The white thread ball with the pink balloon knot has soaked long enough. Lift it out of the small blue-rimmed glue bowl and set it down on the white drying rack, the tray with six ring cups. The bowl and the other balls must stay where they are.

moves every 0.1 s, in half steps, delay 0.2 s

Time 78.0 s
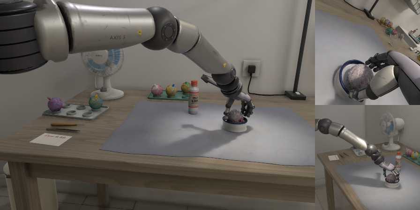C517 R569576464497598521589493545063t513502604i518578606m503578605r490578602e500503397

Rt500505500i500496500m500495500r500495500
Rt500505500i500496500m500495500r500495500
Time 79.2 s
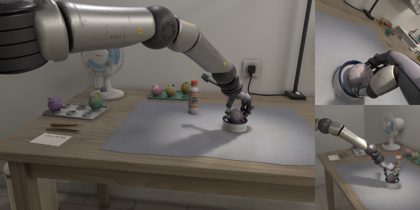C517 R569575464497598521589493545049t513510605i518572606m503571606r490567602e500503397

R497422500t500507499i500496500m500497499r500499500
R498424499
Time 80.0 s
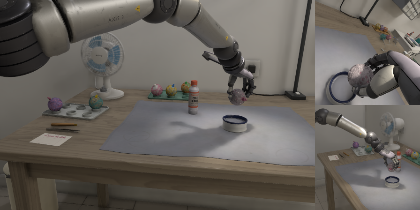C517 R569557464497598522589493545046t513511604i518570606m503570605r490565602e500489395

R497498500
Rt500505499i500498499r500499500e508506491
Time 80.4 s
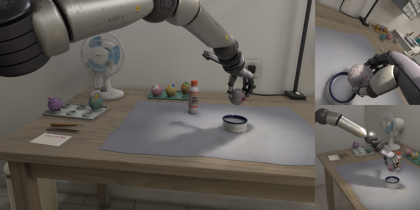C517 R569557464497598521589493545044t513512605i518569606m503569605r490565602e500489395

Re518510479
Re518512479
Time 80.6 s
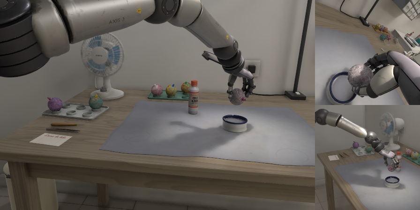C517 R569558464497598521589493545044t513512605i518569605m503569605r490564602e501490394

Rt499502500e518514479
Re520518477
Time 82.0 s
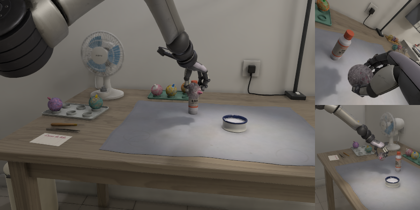C517 R530554474497598518581492558044t513512605i518569605m503568606r490563602e487470397

R360498530493468496500
R359498532493466496500e432482521
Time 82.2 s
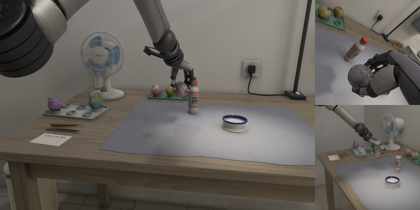C517 R519554477496599516576493564044t513512605i518569605m504568606r490563602e480467400

R360500530493466496500e444486515
R362500531493466496500e455492512
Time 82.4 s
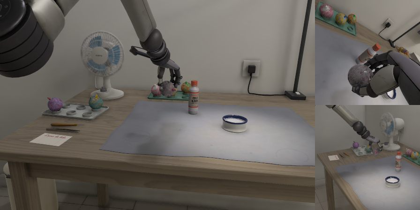C517 R510554479496599514571493570044t513512605i518569605m504568606r490563602e473464403

R362500531493466496500e463496513
R362502531494468495500e468502512
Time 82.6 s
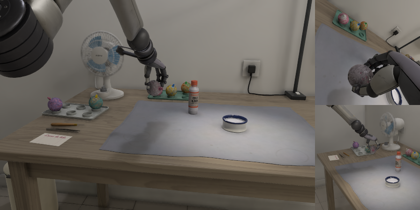C517 R495554482496599511562494578044t513512605i518569605m504568606r490563602e467463405

R360502530494468495500e471506515
R362504531494470495500e472512518
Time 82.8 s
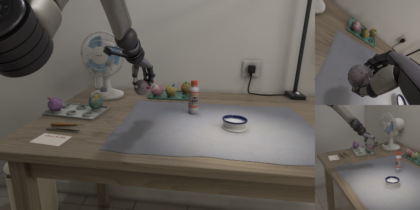C517 R484554485496600508554495584044t513512605i518569605m504568606r490563602e464462406

R362504531493470496500e469518521
R362508531494472498500e466524524
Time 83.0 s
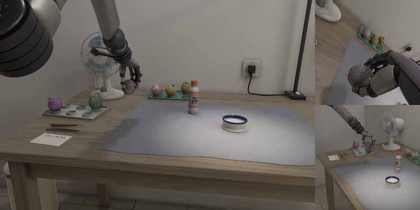C517 R475555487497600507548496588044t513512605i518569605m504568606r490563602e461463407

R362508531494476498500e461528527
R360510530496480499500e455534530
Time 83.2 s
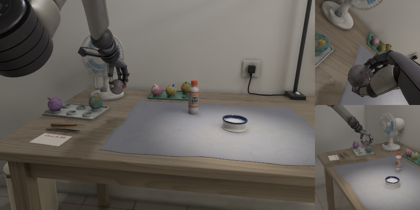C517 R463555490498600504540497592044t513512605i518569605m504568606r490563602e458464409

R362512531497484497500e448538529
R362516531498486499500
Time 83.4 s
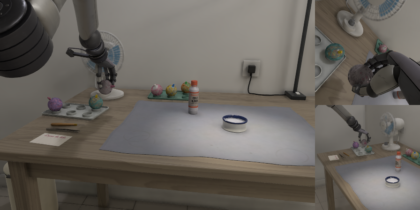C517 R449556493499600502531499595044t513512605i518569605m504568606r490563602e455466411

R369520530498490499500
R378522525
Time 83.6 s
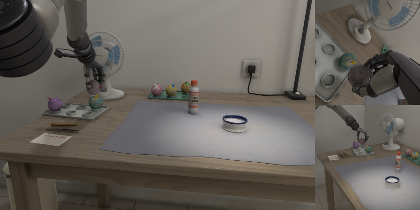C517 R437558496500600501527499596044t513512605i518569605m504568606r490563602e451469414

R401520520
R426518515
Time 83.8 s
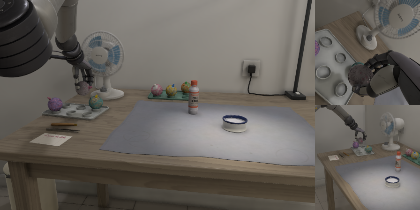C517 R426559499500600500524500597044t513512605i518569605m504568606r490563602e446474416

R455512509
R479506503
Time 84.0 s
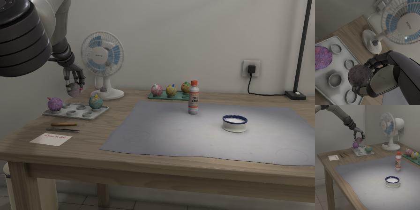C517 R419561500500600500523500597043t513512605i518569605m504568606r490563602e440478418

R492500501
hold
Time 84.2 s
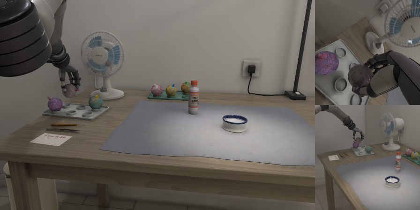C517 R414563502500600500523500597043t513512605i518569605m504568606r490563602e437481419

R498498499
hold
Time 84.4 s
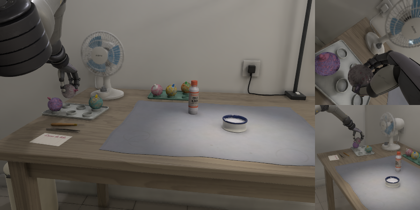C517 R414563502500600500523500597043t513512605i518569605m504568606r490563602e437482419

R500502497
R502512494
R502530491
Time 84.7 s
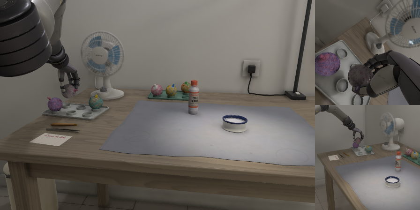C517 R414563502500600500523500597043t513512605i518569605m504568606r490563602e437482419

R502550489
R502560489500498500500e494530510
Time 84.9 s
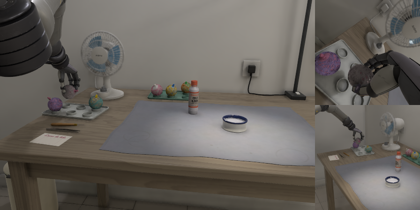C517 R414564502500600500523500597043t513512605i518569605m504568606r490563602e436482419

R501558490
R501546496
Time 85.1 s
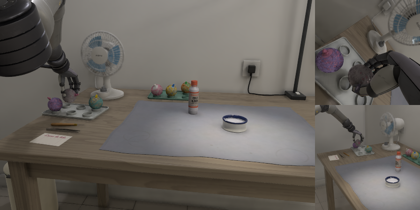C517 R414569501500600500523500597043t513512605i518569605m504568606r490563602e435483420

R500536497
R498524499
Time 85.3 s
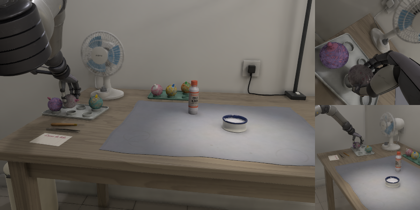C517 R414574500500600500522500597043t513512605i518569605m504568606r490563602e435486420

R498514499
hold
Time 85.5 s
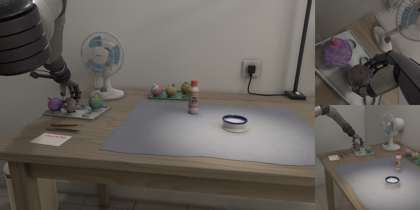C517 R414576500500600500522500597043t513512605i518569605m504568606r490563602e435488421

hold
hold
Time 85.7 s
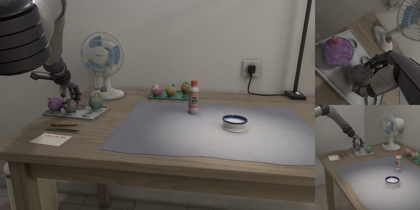C517 R414578500500600500522500597043t512512605i518569605m503568606r490563602e434489421

R498500499
Rt500501500i500499500m500499500
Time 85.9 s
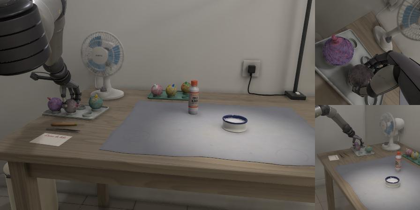C517 R414578500500600500522500597043t512512605i518569605m503568606r490563602e434489421

R500498497t500499500i500501500m500501500r500501500
R500496497t500497500i500503500m500503500r500503500
R498494499t500496500i500504500m500504500r500504500
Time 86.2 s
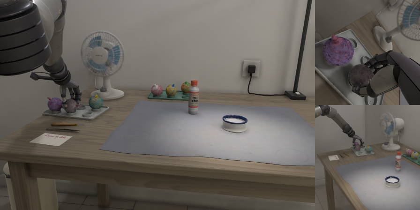C517 R414578500500600500522500597044t512512605i518569605m503568606r490563602e434489421

R498488499t500494500i500505500m500505500r500506500
R498474499t500487500i500512500m500512500r500515500
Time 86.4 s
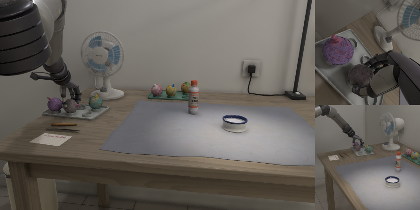C517 R414578500500600500522500597047t512511605i518571605m503570606r490565602e434489421

R500456497t501482499i500514500m500517500r500522500
R498430493t501485498
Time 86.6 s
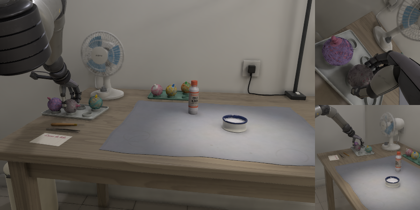C517 R414577500500600500522500597052t512508605i518573606m503572606r490568602e434489421

R498410487i500506498
R496396480i500503499
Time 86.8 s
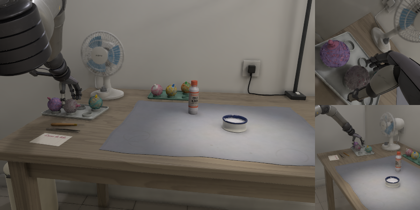C517 R414573500500600500522500597078t512494605i518585605m503585606r490585603e435486421

R494398474r500501500e520428470
R492416475
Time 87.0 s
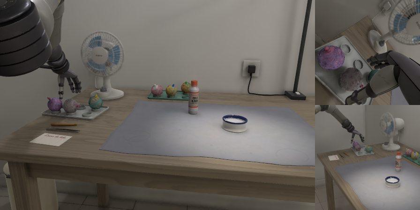C517 R414565499500600500522500597080t513490603i518587604m503589606r490589602e435481419

R493440481
R496466489
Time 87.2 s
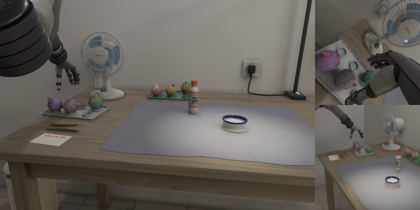C517 R414556497500600500522500597080t513489603i518589604m503589606r490590602e437475416

hold
R500494497
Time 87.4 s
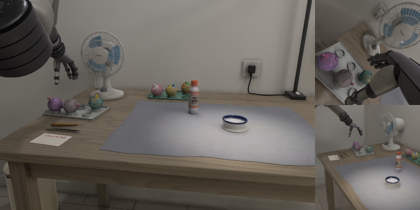C517 R413552495500600500522500597080t513489603i518589604m503589606r490590602e438471414

hold
hold
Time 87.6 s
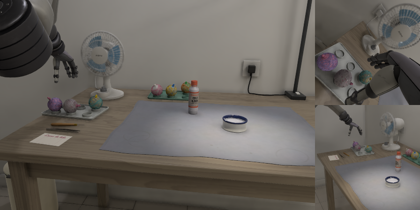C517 R413551495500600500522500597080t513489603i518589604m503589606r490590602e439469414

hold
hold
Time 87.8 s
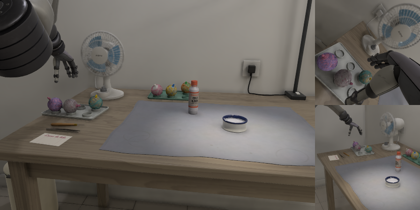C517 R413551495500600500522500597080t513489603i518589604m503589606r490590602e439469414

hold
hold
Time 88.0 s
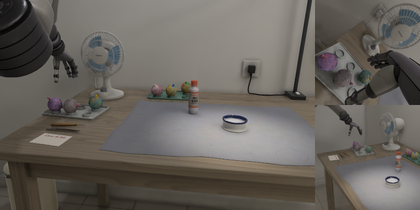C517 R413551495500600500522500597080t513489603i518589604m503589606r490590602e439469414

hold
hold
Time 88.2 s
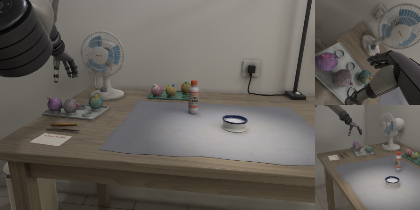C517 R413551495500600500522500597080t513489603i518589604m503589606r490590602e439469414

hold
hold
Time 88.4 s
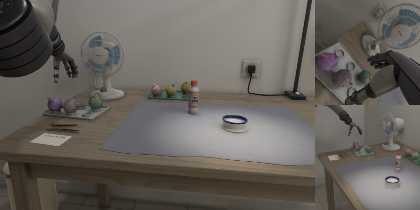C517 R413551495500600500522500597080t513489603i518589604m503589606r490590602e439469414

hold
hold
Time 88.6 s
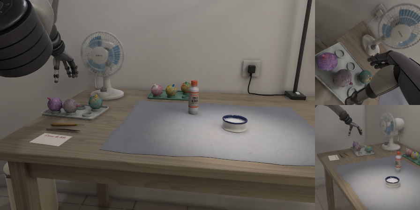C517 R413551495500600500522500597080t513489603i518589604m503589606r490590602e439469414

hold
hold
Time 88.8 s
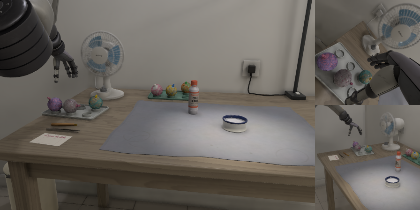C517 R413551495500600500522500597080t513489603i518589604m503589606r490590602e439469414

hold
hold
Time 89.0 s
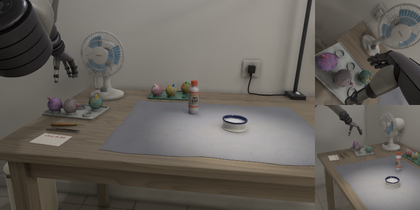C517 R413551495500600500522500597080t513489603i518589604m503589606r490590602e439469414

hold
hold
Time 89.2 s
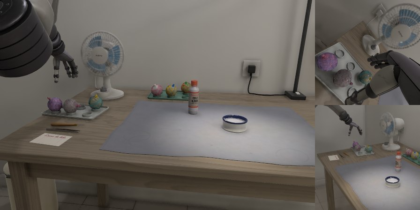C517 R413551495500600500522500597080t513489603i518589604m503589606r490590602e439469414

hold
hold
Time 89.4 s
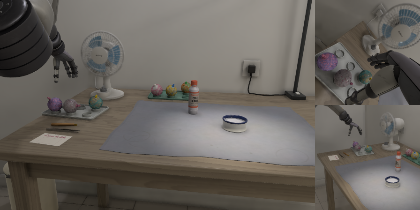C517 R413551495500600500522500597080t513489603i518589604m503589606r490590602e439469414

hold
hold
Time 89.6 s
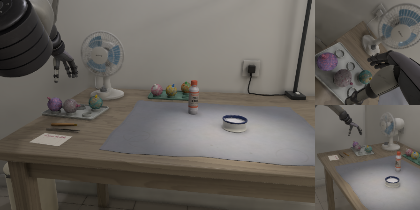C517 R413551495500600500522500597080t513489603i518589604m503589606r490590602e439469414

hold
hold
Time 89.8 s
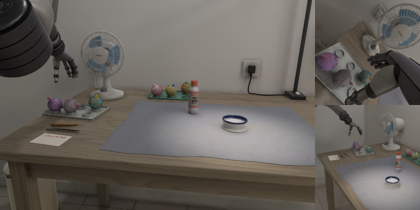C517 R413551495500600500522500597080t513489603i518589604m503589606r490590602e439469414

hold
hold
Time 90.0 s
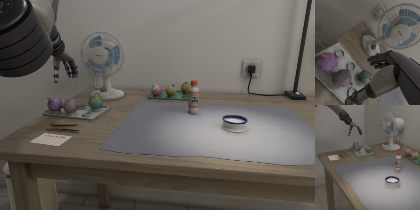C517 R413551495500600500522500597080t513489603i518589604m503589606r490590602e439469414

hold
hold
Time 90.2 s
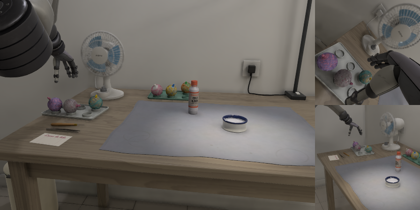C517 R413551495500600500522500597080t513489603i518589604m503589606r490590602e439469414

hold
hold
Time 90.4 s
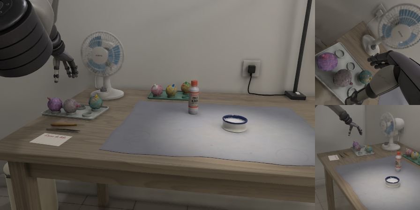C517 R413551495500600500522500597080t513489603i518589604m503589606r490590602e439469414

done
